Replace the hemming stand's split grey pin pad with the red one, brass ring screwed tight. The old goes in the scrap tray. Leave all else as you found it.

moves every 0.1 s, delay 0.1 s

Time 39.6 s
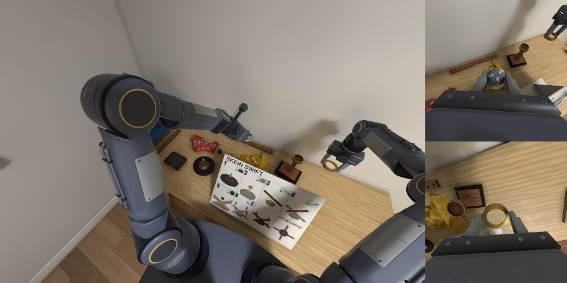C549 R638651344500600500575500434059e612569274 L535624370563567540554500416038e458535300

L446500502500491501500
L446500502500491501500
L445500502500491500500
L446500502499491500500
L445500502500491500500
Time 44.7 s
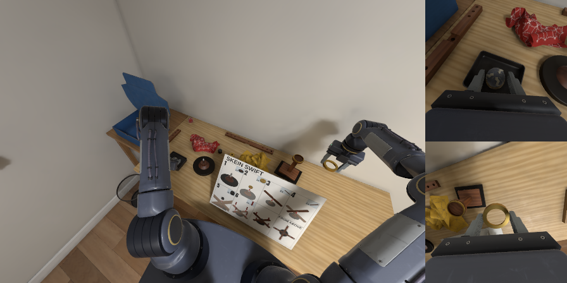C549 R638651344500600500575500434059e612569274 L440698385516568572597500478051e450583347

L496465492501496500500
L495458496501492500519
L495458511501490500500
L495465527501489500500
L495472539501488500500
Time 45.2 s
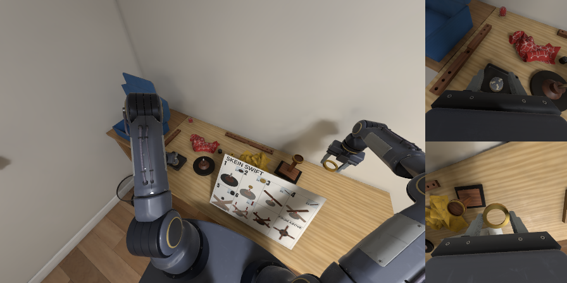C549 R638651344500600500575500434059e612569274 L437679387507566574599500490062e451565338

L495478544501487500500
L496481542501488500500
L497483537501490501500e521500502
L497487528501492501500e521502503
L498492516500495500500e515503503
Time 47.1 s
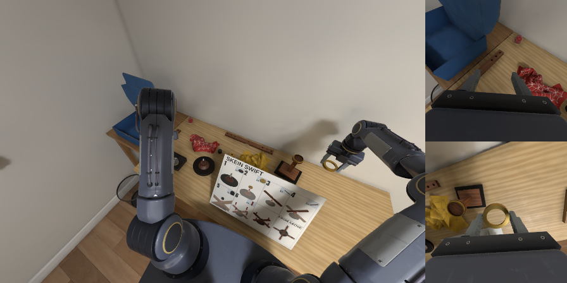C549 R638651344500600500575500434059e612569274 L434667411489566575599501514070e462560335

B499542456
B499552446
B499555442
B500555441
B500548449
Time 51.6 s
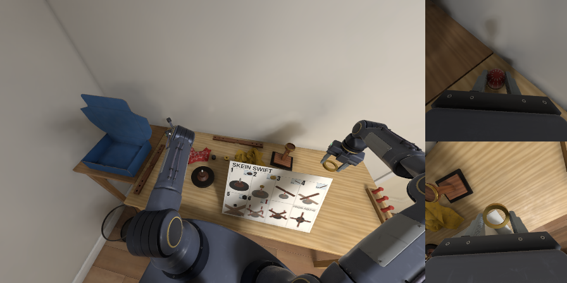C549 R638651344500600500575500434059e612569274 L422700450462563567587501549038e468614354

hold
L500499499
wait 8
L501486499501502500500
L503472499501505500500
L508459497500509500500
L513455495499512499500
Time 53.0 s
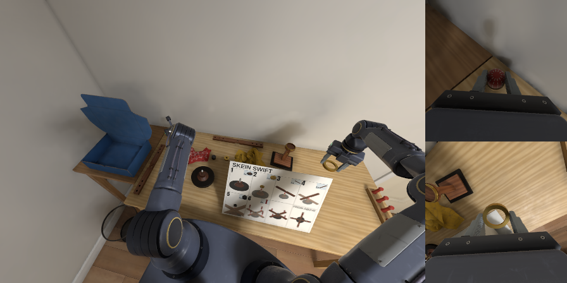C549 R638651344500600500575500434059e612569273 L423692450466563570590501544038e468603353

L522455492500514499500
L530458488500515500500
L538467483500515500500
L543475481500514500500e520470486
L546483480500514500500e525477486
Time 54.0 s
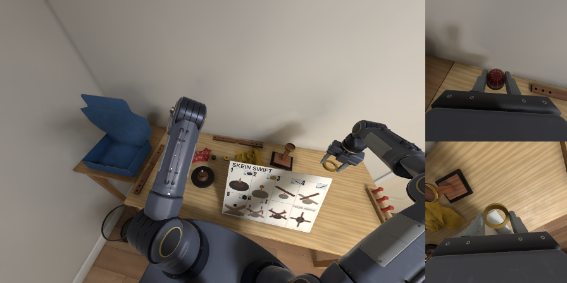C549 R638651344500600500575500434059e612569274 L465664433507563577600500491038e484569338

L548491478500514500500
L549490478500515500500
L547490478500514500500
L547490477500514500500
L547490477499514500500
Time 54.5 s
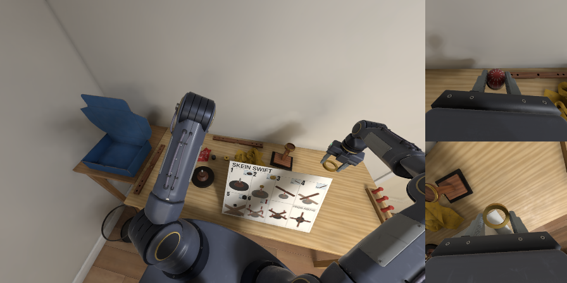C549 R638651344500600500575500434059e612569274 L489660422525563573595500467038e489562331

L545491478499514499500
L535493482500511499500
L525495487500508500500
L515496492500505500500
L507497496500503500500
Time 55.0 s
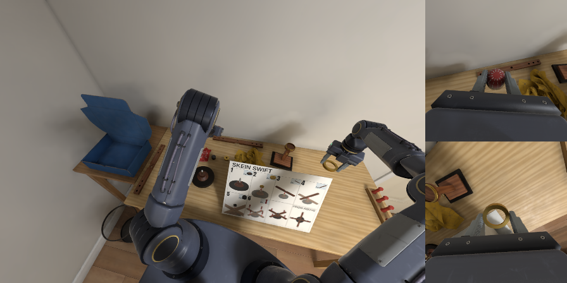C549 R638651344500600500575500434059e612569274 L511656412541564566585500447038e491557325

L502499498
hold
L499500499
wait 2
L499499499
hold
L498499499
hold
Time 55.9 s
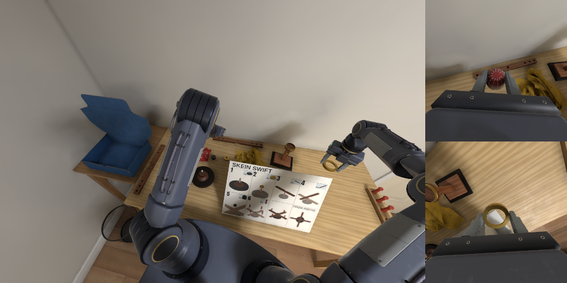C549 R638651344500600500575500434059e612569274 L513655411542564564584500445038e491556324

hold
hold
B500496504
B501485516
B502471531
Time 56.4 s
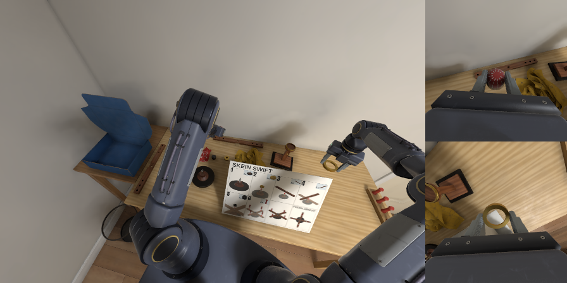C549 R638651344500600500575500434059e612569273 L513655411543564564584500445038e491556324

B504458545
B505448555
B506444560
B505446558
B505451552
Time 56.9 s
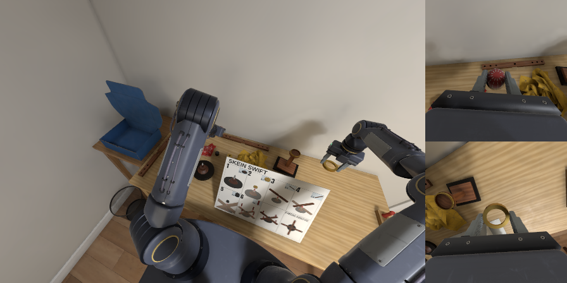C549 R638651344500600500575500434059e610569273 L512655411542564564584500445038e490556326

B503462541
B502475528
hold
hold
hold
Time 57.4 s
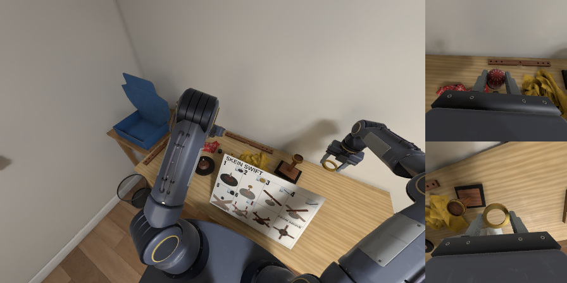C549 R637651344500600500575500434059e611569274 L512655411542564564584500445038e490556325

hold
hold
hold
hold
L500499499
L504499497500501500500
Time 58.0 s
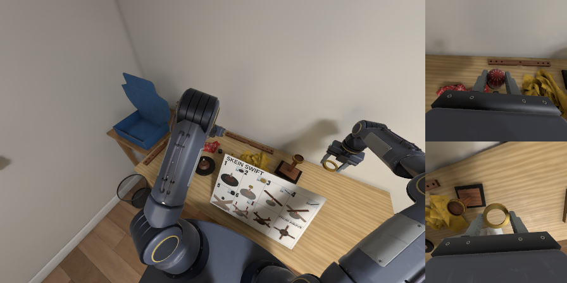C549 R638651344500600500575500434059e612569274 L512655411542564564584500445038e491556324

L509499494500504500500
L521500488500508500500
L533499483500511499500
L542499479500514500500
L547499476500517500500e510502497
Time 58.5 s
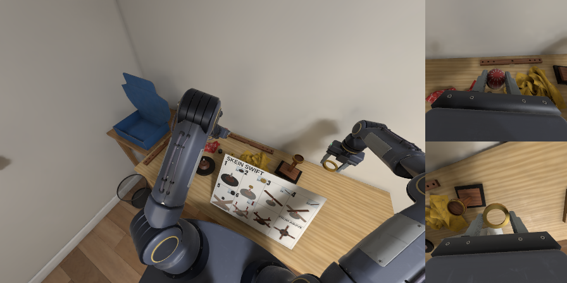C549 R638651344500600500575500434059e612569274 L524655406551564558575500434038e492556323

L548499474500518500500e511504497
L548499474500518499500e511505498
L547500475500517499500
L548499474500517500500
L548499474500517500500
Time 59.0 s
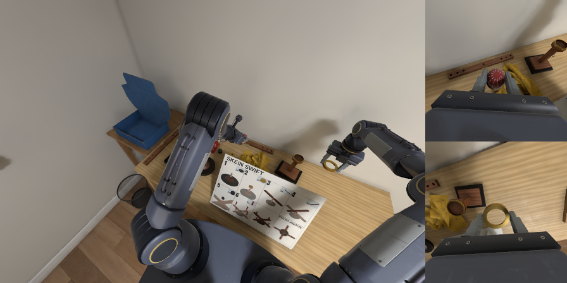C549 R638651344500600500575500434059e612569274 L551655392567563538550500413038e499558321

L547499474500517499500e518511498
L547499474500518499500e520513497
L547499473500518500500e521514497
L547499473500517500500e521516497
L546499474500517499500e521518498
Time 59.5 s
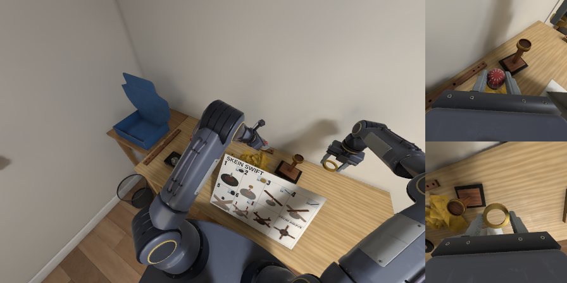C549 R638651344500600500575500434059e612569274 L575655380575564517522500402038e506562319

L544499475499516499500e521520498
L538499478500515500500e519520498
L527499483500511500500e514516499
L515498490500506499500e508510500
L507498495500503499500
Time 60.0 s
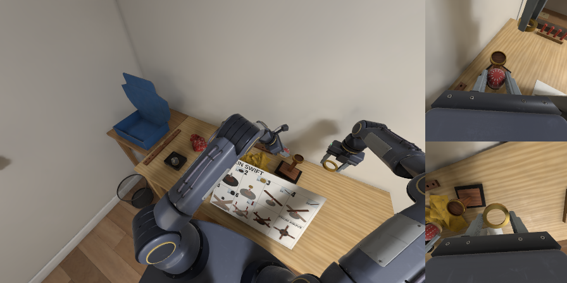C549 R638651344500600500575500434059e611569274 L597656368577564495494499400038e516572318

L504499497500502500500
L502499498
hold
hold
hold
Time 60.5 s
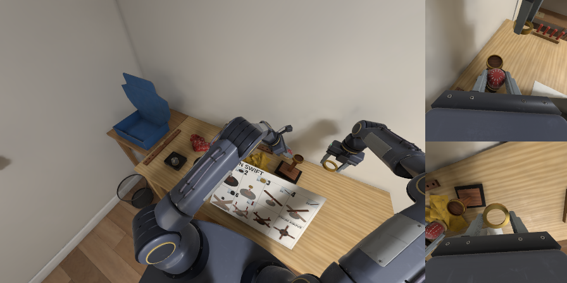C549 R638652344500600500575500434059e612569274 L600655366577563492490499400038e518573317

hold
hold
L498499500
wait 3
L506499499500500501500
L515500499501500503500
L525501498501500506500
L532502497501500507500
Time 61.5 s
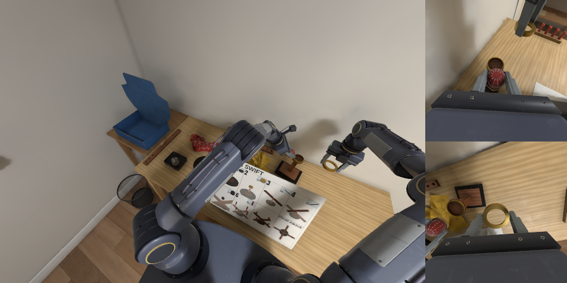C549 R638651344500600500575500434059e612569274 L607656366573567492490499400038e523578315

L531503497501500507500
L524505498501500505500
L513507498
L505509499500500501500
L501506499
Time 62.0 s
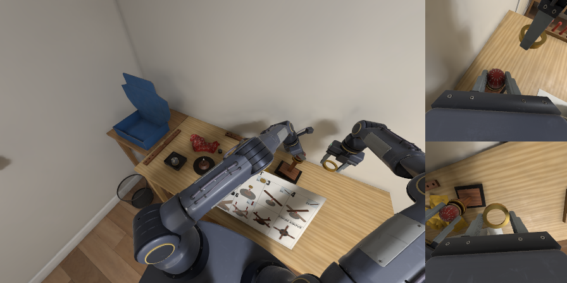C549 R638652344500600500575500434059e611569274 L618659365568573493490499400038e529589314

L500504499
L499502499500500498500
L499500500500500497500
L499499500500499494500
L498500499499499491500
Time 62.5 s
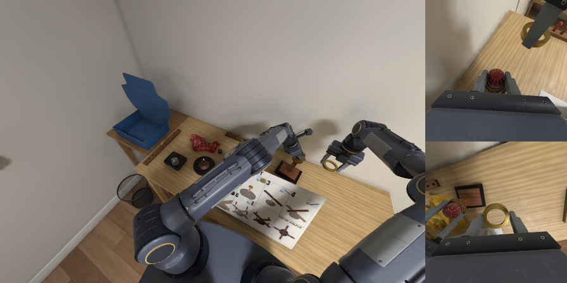C549 R638651344500600500575500434059e611569274 L619661365569572493490499400038e529591315

L497501499499500491500
L497501499499500494500
L498501499500500497500
L498501499
L498501499
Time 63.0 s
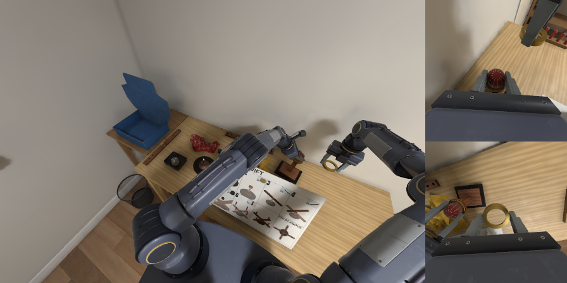C549 R638652344500600500575500434059e611569274 L618662365577563492491499400038e526588318

hold
hold
L498500500499500500522
hold
L498500500500500500500
hold
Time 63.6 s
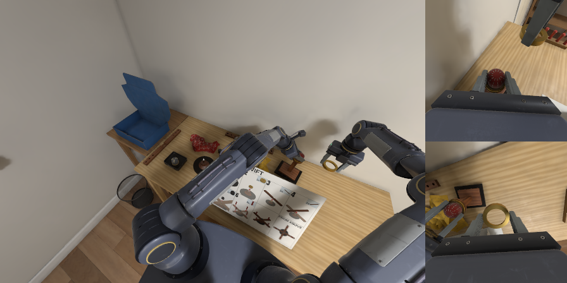C549 R638652344500600500575500434059e612569274 L618662366577563492490499400042e526589318

hold
hold
R496498501500499500500 L494494499
R492499506500497500500 L485487500e496486497
R485499513500493500500 L472482502500500500520
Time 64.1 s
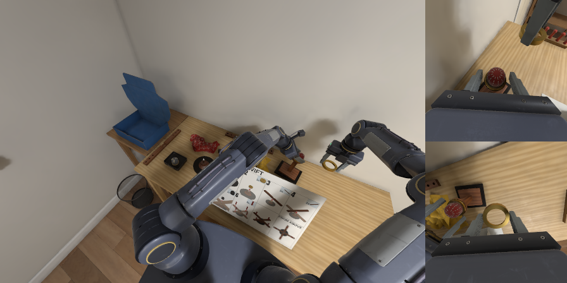C549 R637651345499600500576500435059e611569274 L616661366577563492491499400060e525588318

R478499519500490500500 L459480503
R473499524500488499500 L450483504
R471500526501487499500 L446491504
R471501526501486500500 L446497504e476478507
R472501525500487500500 L448498503e478482506
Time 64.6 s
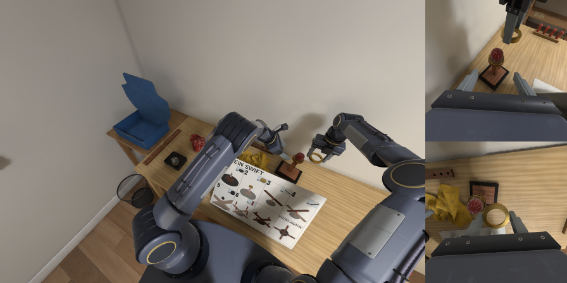C549 R623652358500600500589500455059e606573284 L590654368577563493491499400080e512568319

R477501521500489500500 L458498502
R483502515501492500500 L471498501
R489502509501495500500 L484499500
L493500499
hold
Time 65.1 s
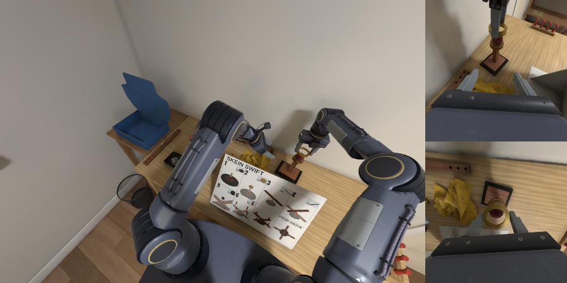C549 R615653366500600500594500467059e602577290 L577653369577563492491499400080e505563321

R500499499500500500500
R499499499
hold
hold
L500499499
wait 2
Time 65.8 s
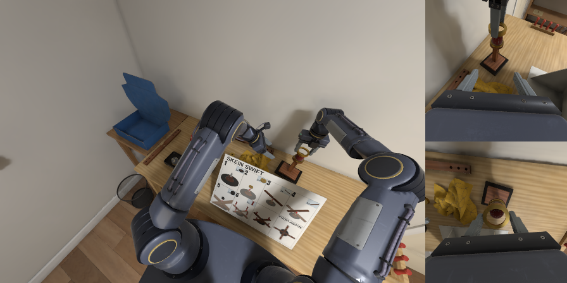C549 R616653366500600500594500467059e602577290 L577653369577563492491499400080e505563321

hold
R499508498
R499518497
R500522497
R500520498
R499515499
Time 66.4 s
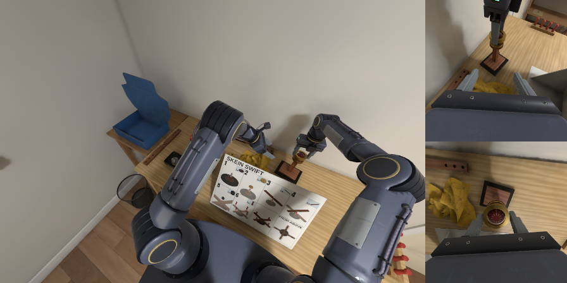C549 R616662365500600500594500467059e604580291 L577653369577563492491499400080e505563321

R498510500
R499504499
hold
hold
R499500499499522500500
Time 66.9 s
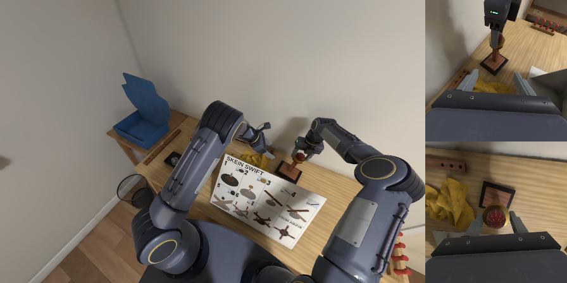C549 R616665365500600501594500467059e604581291 L577653369577563492491499400080e505563321

R499500499499544500500
R499500499500552500500
R499500499500553500500
R499500499500553500500
R499500499500552500500
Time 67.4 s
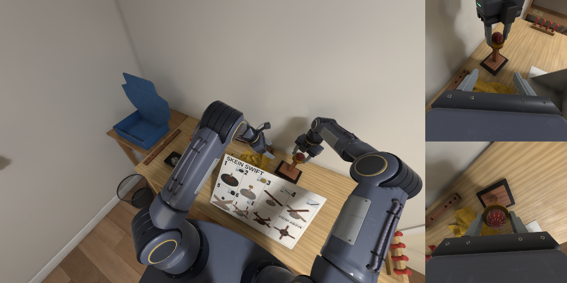C549 R616665366499600500531500405059e600579293 L577653369577563492491499400080e505563321

R499500499500553500500
R499500498500552500500
R499500498499552500500
R499500498499553500500
R499500498499552500500
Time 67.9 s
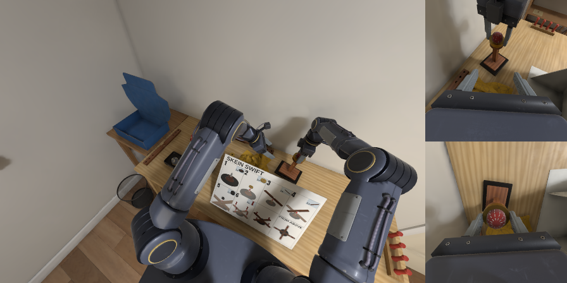C549 R616665366500600501444500417059e597577294 L577653369577563492491499400080e505563321

R499500498499551500500
R499500498499552500500
R499500498499552500500
R499500498500553500500
R499500498500553500500
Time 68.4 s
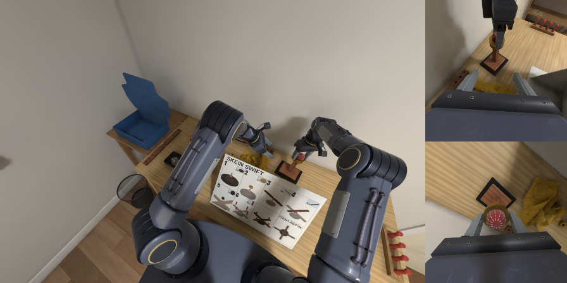C549 R616665365500600500400500501058e592576296 L577653369577563492491499400080e505563321

R499500498500551500500
R499500498499552500500
R499500498499552500500
R499500498500552500500
R499500498500553500500
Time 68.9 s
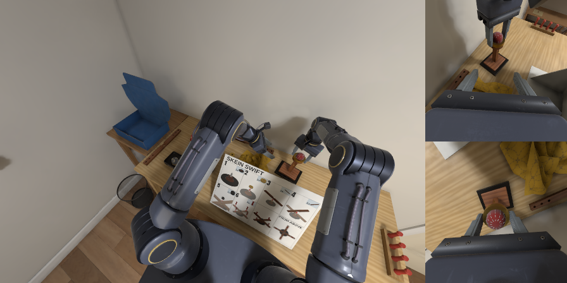C549 R616665365500600500455500589058e586575299 L577653369577563492491499400080e505563321

R499499498500553500500
R499499498500552500500
R499499498500552500500
R499499498500552500500
R499499498500552500500
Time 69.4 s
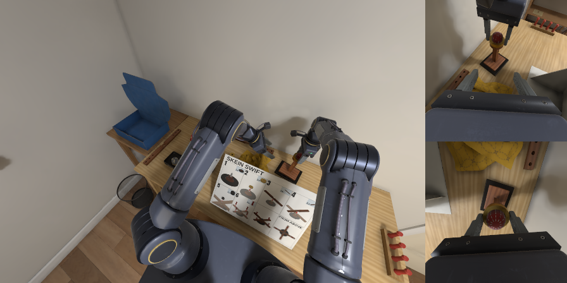C549 R616665365500600500542500591058e582575301 L577653369577563492491499400080e505563321

R499499498500552500500
R499499498500553500500
R499499498500551500500
R499499498499551500500
R499499498499552500500
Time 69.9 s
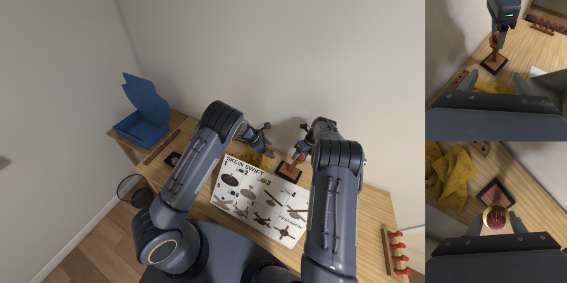C549 R616665365500600500600500505058e576577304 L577653369577563492491499400080e505563321

R499500498500548500514
R499499498500531501510
hold
hold
R499500499500496500500
